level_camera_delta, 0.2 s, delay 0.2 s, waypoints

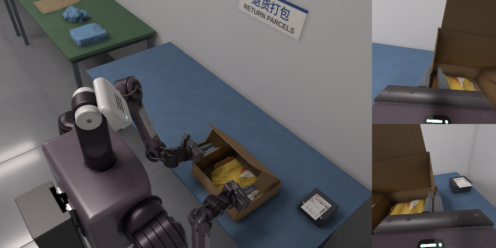R 305 1049 714, 80 23 55, 56 4 -83, 3. L 136 1049 944, 76 23 60, 63 -5 -78, 17. Base. Camera 2042, 2 70 71, 100 -4 0

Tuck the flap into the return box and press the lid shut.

R500500500500499501501 L481492487500500501507 B500500500
